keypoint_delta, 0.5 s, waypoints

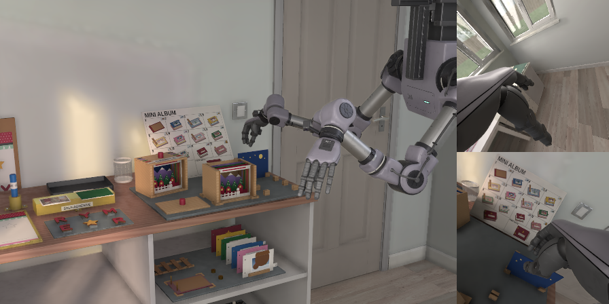R 85 561 2370, -22 98 -1, -49 -10 87, 22, tips 15 28 125, 22 65 126, 5 65 126, -11 40 66, -27 38 59. L 214 456 1399, -14 99 -5, 40 10 91, 96, tips 15 12 123, 26 -105 124, 5 -106 125, -16 -106 122, -40 -102 103. Base. Camera 747, 0 25 97, 100 0 0

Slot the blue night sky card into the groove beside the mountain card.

R519525542507501501504499509t500500500i500500500m500500500r500500500l500500500 L500500500500500500500500500 B500500500
